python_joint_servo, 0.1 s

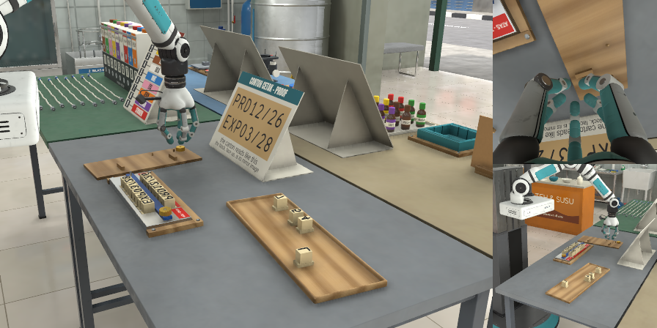R joints -41 55 83 0 43 13, 521 406 81, 0 -1 -100, 88 47 -1, 33, tips 0 -25 147, 23 -8 146, 14 20 146, -14 20 147, -23 -7 146. Torso joints 766. Base. Camera 197 -1053 530, 33 88 -34, 94 -34 0
arm.servo_j([-0.721, 0.956, 1.441, 0.000, 0.748, 0.232])
arm.gripper.move(0.033)
arm.move_thumb(0.000, -0.025, 0.147)
arm.move_index(0.023, -0.008, 0.146)
arm.move_middle(0.014, 0.020, 0.146)
arm.move_ring(-0.014, 0.020, 0.147)
arm.move_little(-0.023, -0.007, 0.146)
torso.move(0.766)
base.move(0.000, 0.000, 0.000)

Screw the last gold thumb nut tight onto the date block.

arm.servo_j([-0.767, 1.083, 1.195, 0.004, 0.857, -0.022])
